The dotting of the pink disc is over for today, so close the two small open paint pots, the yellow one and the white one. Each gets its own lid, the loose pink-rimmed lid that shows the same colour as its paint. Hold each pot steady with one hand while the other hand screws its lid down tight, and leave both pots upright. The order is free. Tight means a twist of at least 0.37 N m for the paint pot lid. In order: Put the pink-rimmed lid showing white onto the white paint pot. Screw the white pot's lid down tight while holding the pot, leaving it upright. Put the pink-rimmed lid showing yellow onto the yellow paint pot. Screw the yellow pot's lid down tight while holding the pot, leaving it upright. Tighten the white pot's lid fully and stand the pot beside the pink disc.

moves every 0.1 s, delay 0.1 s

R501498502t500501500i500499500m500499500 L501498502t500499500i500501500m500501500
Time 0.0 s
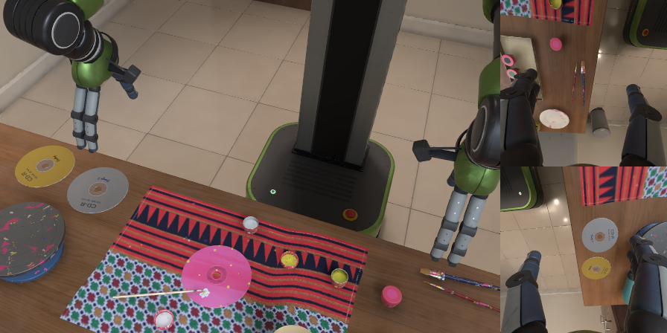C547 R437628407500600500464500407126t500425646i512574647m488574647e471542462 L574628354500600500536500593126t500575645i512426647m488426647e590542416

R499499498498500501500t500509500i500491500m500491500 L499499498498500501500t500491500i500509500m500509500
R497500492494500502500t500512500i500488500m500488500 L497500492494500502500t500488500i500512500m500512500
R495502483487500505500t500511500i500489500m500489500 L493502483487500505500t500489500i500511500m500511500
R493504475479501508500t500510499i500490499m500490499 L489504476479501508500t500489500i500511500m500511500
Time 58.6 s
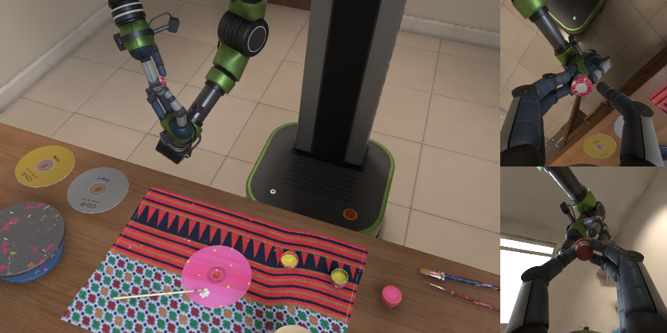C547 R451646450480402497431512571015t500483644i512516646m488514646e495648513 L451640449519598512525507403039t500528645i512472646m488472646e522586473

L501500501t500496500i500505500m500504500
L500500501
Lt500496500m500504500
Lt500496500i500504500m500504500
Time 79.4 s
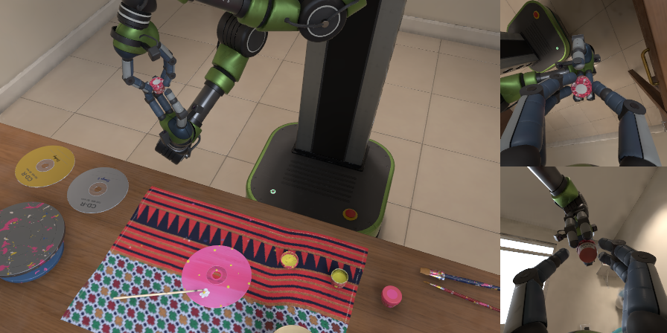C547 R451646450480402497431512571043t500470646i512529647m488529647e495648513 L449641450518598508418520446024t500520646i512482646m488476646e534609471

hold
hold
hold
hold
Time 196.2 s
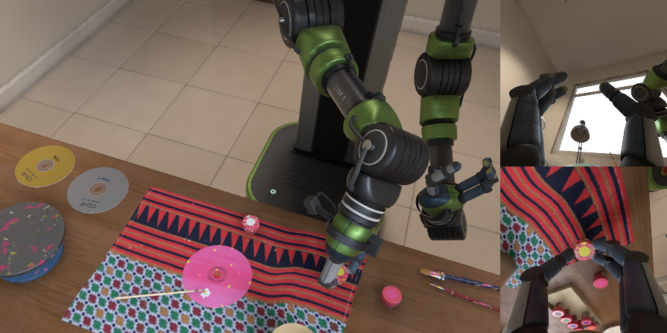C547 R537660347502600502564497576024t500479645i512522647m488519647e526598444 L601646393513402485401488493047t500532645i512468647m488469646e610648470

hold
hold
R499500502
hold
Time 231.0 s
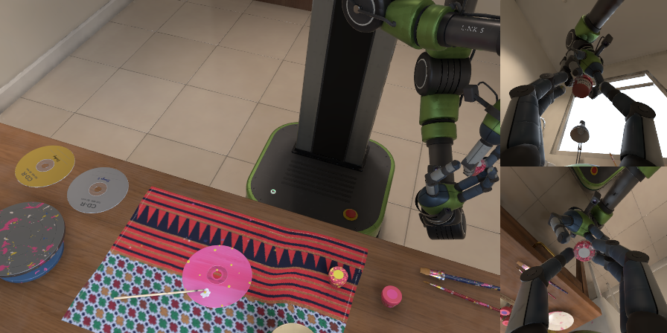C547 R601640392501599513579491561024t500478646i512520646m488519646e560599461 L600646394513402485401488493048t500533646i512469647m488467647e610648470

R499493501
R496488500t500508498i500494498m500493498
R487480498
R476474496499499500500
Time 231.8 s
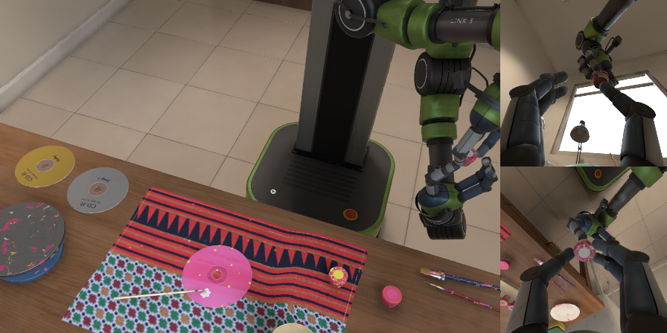C547 R589631389502599511578492562024t500479646i512521646m488519646e552605460 L600646394513402485401488493047t500533646i512469647m488469646e610648470

R414496487497498500500
R412498487497497500500
R411499487497497500500
R411499487497497500500
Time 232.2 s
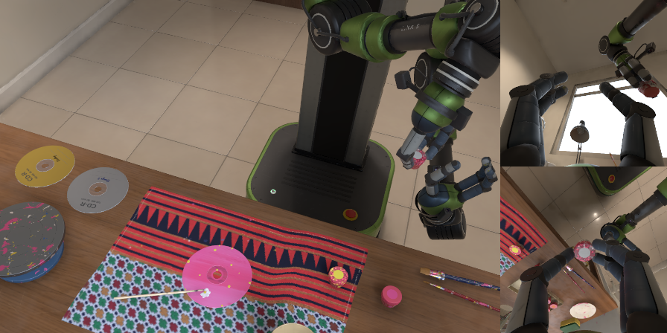C547 R563630385502600508576493565024t500479646i512521646m488519646e539614459 L600646394513402485401488493047t500533646i512469647m488469646e610648470

R410499486496498500500
R411500486496498501500
R413503487497497501500
R418508488497497501500
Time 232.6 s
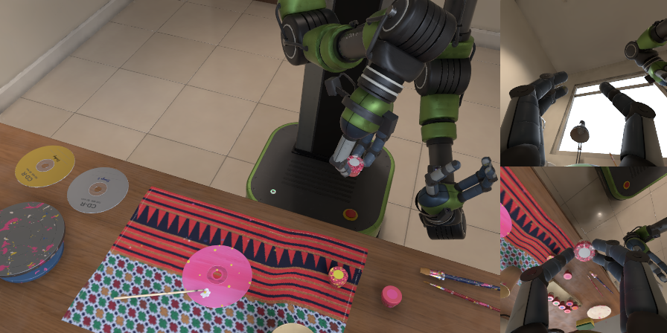C547 R536630380502600505574495567024t500479646i512521646m488519646e525620459 L600646394513402485401488493047t500533646i512469647m488469646e610648470

R427519489
R438532491497498500500
R448543493
R455550494
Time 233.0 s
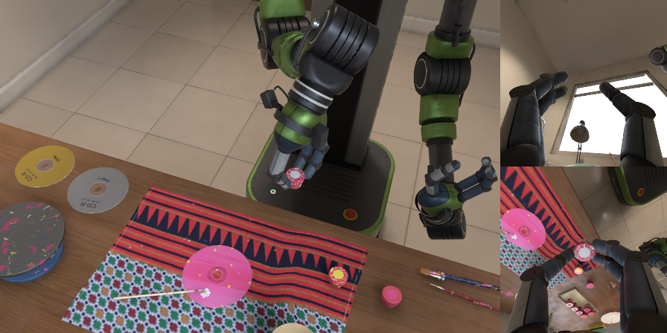C547 R514636377501600503572497569024t500479646i512521646m488519646e514624462 L600646394513402485401488493047t500533646i512469647m488469646e610648470

R461550495498499500500
R467545496
R476532497
R486520499
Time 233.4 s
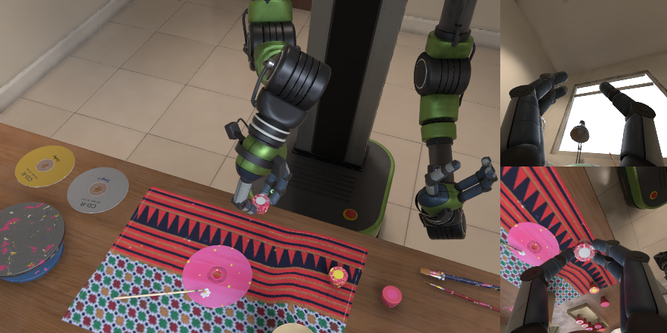C547 R502651375502600501572498570024t500479646i512521646m488519646e509629466 L600646394513402485401488493047t500533646i512469647m488469646e610648470

hold
hold
hold
hold
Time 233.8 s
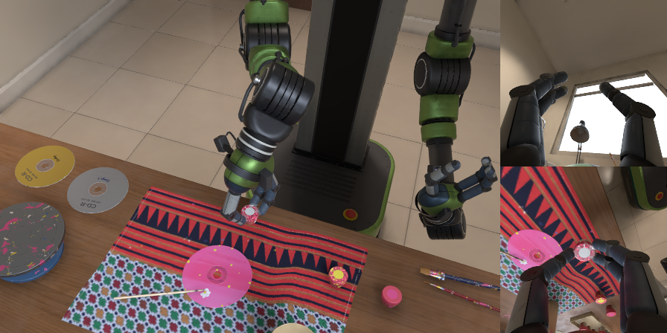C547 R499655375501600501572498570024t500479646i512521646m488519646e508629467 L600646394513402485401488493047t500533646i512469647m488469646e610648470

hold
hold
hold
hold
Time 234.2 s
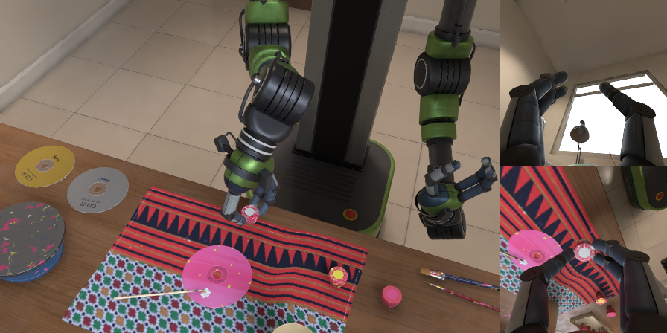C547 R499655375501600501572498570024t500479646i512521646m488519646e508629467 L600646394513402485401488493047t500533646i512469647m488469646e610648470

hold
hold
hold
hold
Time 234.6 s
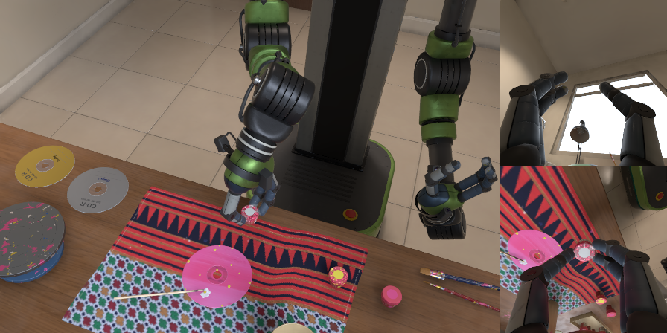C547 R499655375501600501572498570024t500479646i512521646m488519646e508629467 L600646394513402485401488493047t500533646i512469647m488469646e610648470

hold
R500504501
R500510501
R500516502
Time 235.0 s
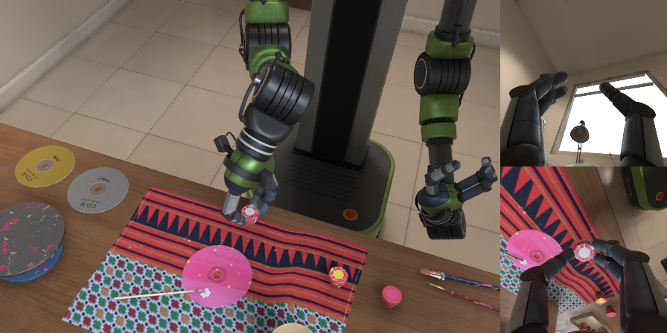C547 R499655374501600501572498570024t500479646i512521646m488519646e508629467 L600646394513402485401488493047t500533646i512469647m488469646e610648470

R500518502
R500516502
R500512501m500494498
hold
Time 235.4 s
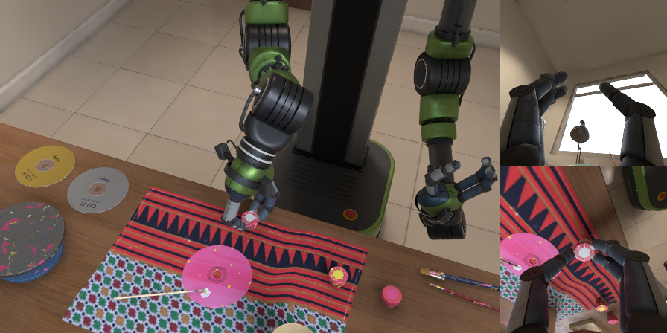C547 R499660375501600501572498570024t500479646i512521646m488519646e508631469 L600646394513402485401488493047t500533646i512469647m488469646e610648470

hold
hold
hold
hold
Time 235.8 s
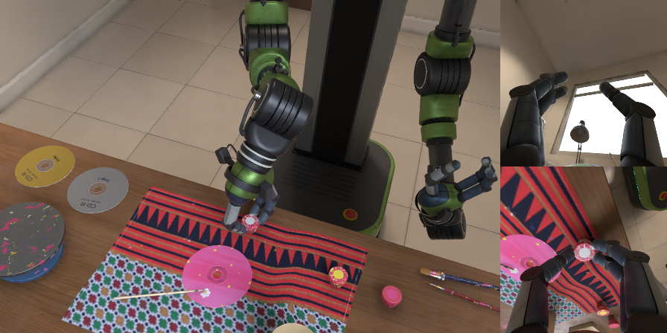C547 R500662375501600501572498570024t500479646i512521646m488520646e508631469 L600646394513402485401488493047t500533646i512469647m488469646e610648470

hold
hold
hold
Rt500504499i500497500m500497500
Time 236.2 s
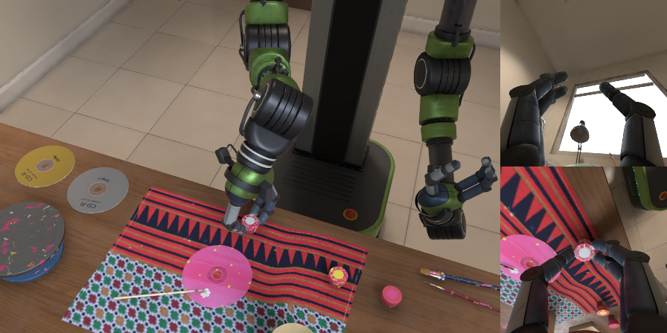C547 R500662375501600501572498570024t500479646i512521646m488520646e508631469 L600646394513402485401488493047t500533646i512469647m488469646e610648470

Rt500499500i500501500m500501500
Rt500498500i500502500m500502500
Rt500497500i500503500m500503500
Rt500496500i500504500m500504500
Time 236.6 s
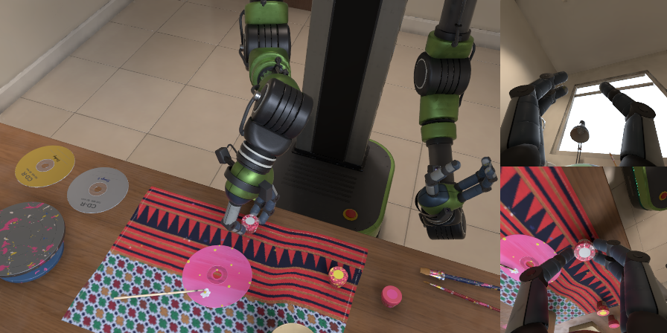C547 R500662375501600501572498570028t500477646i512523646m488521646e508631469 L600646394513402485401488493047t500533646i512469647m488469646e610648470

Rt500491500i500508500m500508500
Ri500506500
Rm500506500
Ri500502500
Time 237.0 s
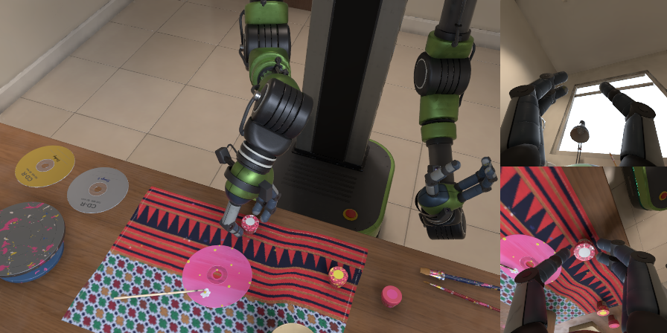C547 R500662375501600501572498570043t500469646i512529646m488529646e508631469 L600646394513402485401488493047t500533646i512469647m488469646e610648470

hold
hold
hold
R500498501
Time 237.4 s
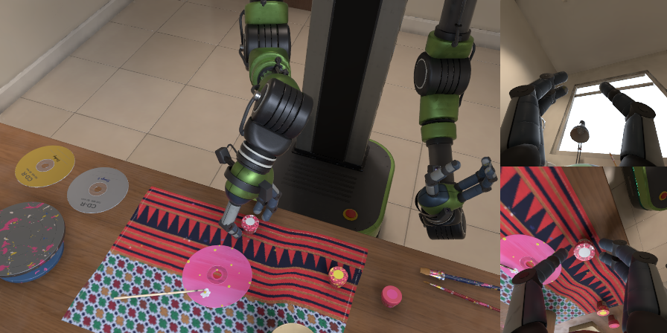C547 R500662375501600501572498570046t500468646i512530646m488531646e508631469 L600646394513402485401488493047t500533646i512469647m488469646e610648470

R500494501
R500485501
R499473501
R499459501
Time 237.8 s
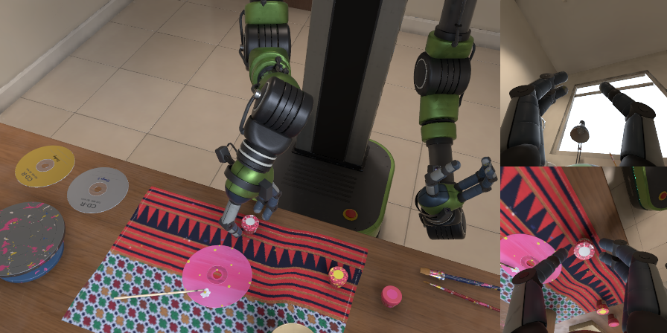C547 R500660375501600501572498570046t500468646i512531646m488531646e508630468 L600646394513402485401488493047t500533646i512469647m488469646e610648470

R499447501
R500438501
R500434501
R500437501
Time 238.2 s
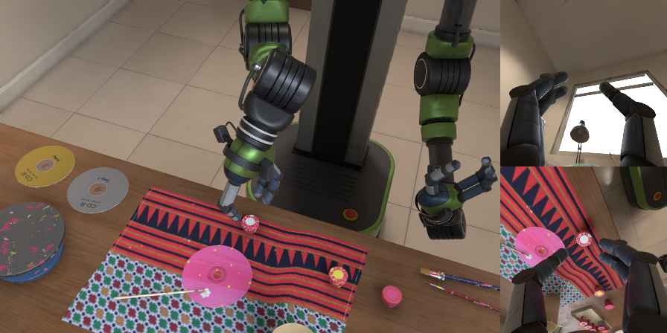C547 R499644375501600500572499570046t500468646i512531646m488531646e509626463 L600646394513402485401488493047t500533646i512469647m488469646e610648470

R500446501
R499462502
R499477502
hold
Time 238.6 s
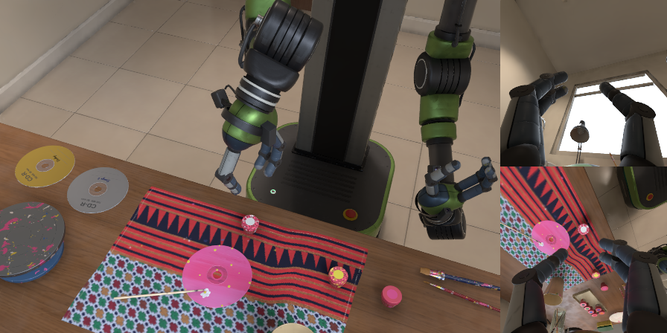C547 R499628375501600501572499570046t500468646i512531646m488531646e509621458 L600646394513402485401488493047t500533646i512469647m488469646e610648470

hold
hold
R500499501
hold
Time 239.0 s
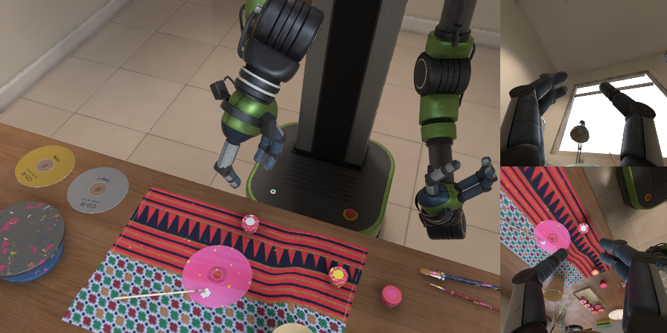C547 R499627375501600501572498570046t500468646i512531646m488531646e509620457 L600646394513402485401488493047t500533646i512469647m488469646e610648470

hold
hold
hold
hold
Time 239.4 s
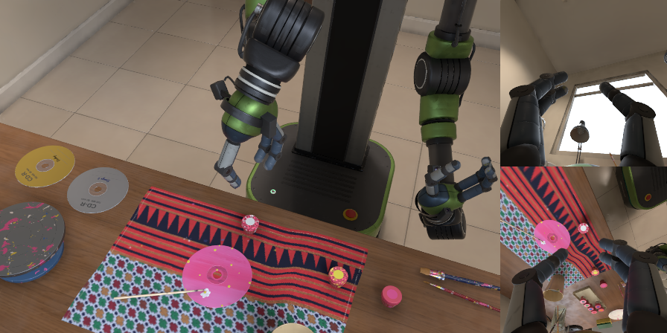C547 R499627375501600501572498570046t500468646i512531646m488531646e509620457 L600646394513402485401488493047t500533646i512469647m488469646e610648470

hold
hold
hold
hold
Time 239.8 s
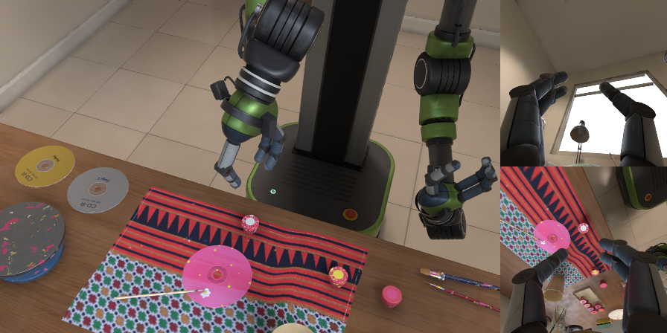C547 R499627375501600501572498570046t500468646i512531646m488531646e509620457 L600646394513402485401488493047t500533646i512469647m488469646e610648470

hold
hold
hold
hold
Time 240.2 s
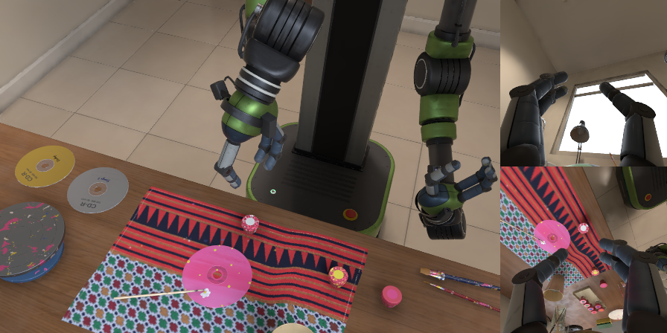C547 R499627375501600501572498570046t500468646i512531646m488531646e509620457 L600646394513402485401488493047t500533646i512469647m488469646e610648470

hold
hold
hold
